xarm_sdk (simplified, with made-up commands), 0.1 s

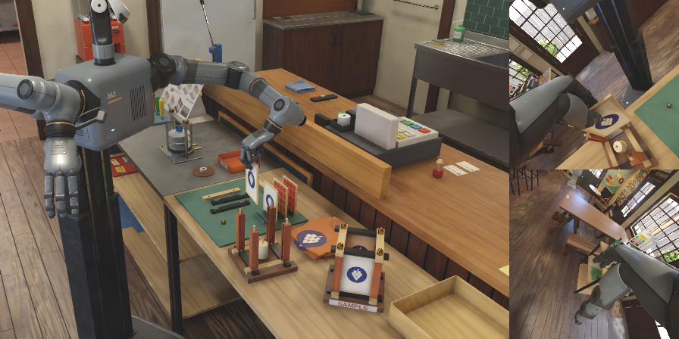R 417 -503 554, 0 -1 -100, 64 -77 0, 96, tips 17 -13 122, 29 106 123, 6 107 125, -18 107 121. L 470 206 359, -2 -1 -100, 62 79 -2, 0, tips 16 -37 124, 24 -54 125, 6 -54 124, -13 -42 56. Base. Camera 1273 -1203 1149, -44 78 -45, 87 50 2
right.set_servo_cartesian([416.7, -502.8, 554.5, 179.8, 0.2, 39.6])
right.set_gripper_position(850)
right.move_thumb(16.9, -12.7, 121.9)
right.move_index(29.1, 106.0, 123.5)
right.move_middle(5.6, 107.0, 124.6)
right.move_ring(-18.0, 106.8, 121.1)
left.set_servo_cartesian([470.2, 206.4, 359.1, -179.0, -0.5, 141.7])
left.set_gripper_position(3)
left.move_thumb(16.2, -37.3, 123.7)
left.move_index(24.1, -54.1, 125.2)
left.move_middle(5.6, -54.2, 124.1)
left.move_ring(-13.5, -42.2, 56.5)
base.move(0.0, 0.0, 0.0)

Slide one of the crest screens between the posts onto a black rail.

right.set_servo_cartesian([416.7, -502.9, 554.4, 179.8, 0.2, 39.6])
left.set_servo_cartesian([487.7, 160.1, 375.6, -179.2, -0.5, 141.0])
left.set_gripper_position(0)
left.move_thumb(19.5, -59.3, 115.1)
left.move_index(23.1, -40.6, 119.5)
left.move_middle(5.6, -45.3, 119.3)
left.move_ring(-13.3, -41.4, 57.0)
